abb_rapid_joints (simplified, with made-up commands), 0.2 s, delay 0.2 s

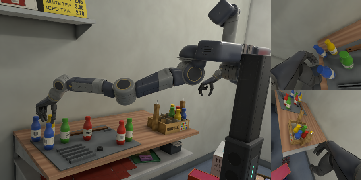R joints 92 63 -59 84 89 -93 -54, 389 -480 250, 0 0 -100, 78 63 0, 38, tips 15 21 124, 24 73 125, 7 73 125, -9 40 66, -21 39 60. L joints 57 73 -57 26 67 -53 -22, 591 638 168, 0 0 -100, -95 -31 0, 42, tips 15 -18 124, 24 -75 125, 7 -75 125, -10 -40 66, -21 -40 59. Torso joints 700. Base. Camera -504 1070 564, 72 -67 -19, -67 -74 8
T_ROB_R: MoveAbsJ [92.3,63.2,-59.4,83.7,89.4,-93.4,-54.1], v10, fine, tool0;
T_ROB_R: g_MoveTo 37.8;
T_ROB_R: Set_thumb [15.0,20.6,124.3];
T_ROB_R: Set_index [23.6,73.4,125.2];
T_ROB_R: Set_middle [6.7,73.4,124.9];
T_ROB_R: Set_ring [-9.5,40.1,66.1];
T_ROB_R: Set_little [-21.3,39.3,59.6];
T_ROB_L: MoveAbsJ [56.8,73.3,-57.5,25.7,67.2,-52.8,-22.1], v10, fine, tool0;
T_ROB_L: g_MoveTo 41.5;
T_ROB_L: Set_thumb [14.7,-18.5,124.3];
T_ROB_L: Set_index [23.5,-74.8,125.3];
T_ROB_L: Set_middle [6.6,-75.2,125.3];
T_ROB_L: Set_ring [-9.8,-40.2,66.0];
T_ROB_L: Set_little [-21.1,-39.5,59.2];
Set_torso [700.3];
Set_base [0.0,0.0,0.0];

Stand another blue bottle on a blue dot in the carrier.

T_ROB_R: g_MoveTo 37.9;
T_ROB_R: Set_thumb [15.2,20.4,124.4];
T_ROB_R: Set_index [23.7,72.8,125.3];
T_ROB_R: Set_middle [6.7,72.6,125.1];
T_ROB_R: Set_ring [-9.5,40.1,65.4];
T_ROB_R: Set_little [-20.9,39.3,58.9];
T_ROB_L: MoveAbsJ [57.0,73.1,-57.6,26.3,66.9,-52.8,-21.6], v20, fine, tool0;
T_ROB_L: g_MoveTo 41.6;
T_ROB_L: Set_thumb [14.8,-18.2,124.3];
T_ROB_L: Set_index [23.5,-74.9,125.4];
T_ROB_L: Set_middle [6.6,-75.2,125.2];
T_ROB_L: Set_ring [-9.9,-39.9,65.5];
T_ROB_L: Set_little [-21.6,-39.5,58.4];
